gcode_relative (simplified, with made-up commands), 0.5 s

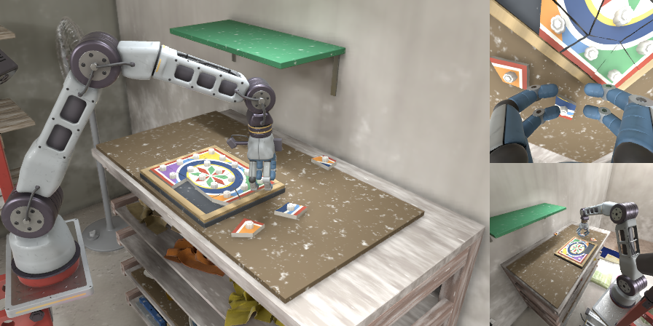R 888 -170 83, 6 -5 -100, 57 82 0, 34, tips 18 -25 130, 18 25 130, -18 25 131, -18 -25 131. Base. Camera 405 -1126 712, 36 81 -47, 91 -41 0

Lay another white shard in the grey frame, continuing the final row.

G91 G1 X56.3 Y-59.1 Z-26.1 A2.7 B3.8 C2.4 S34.5
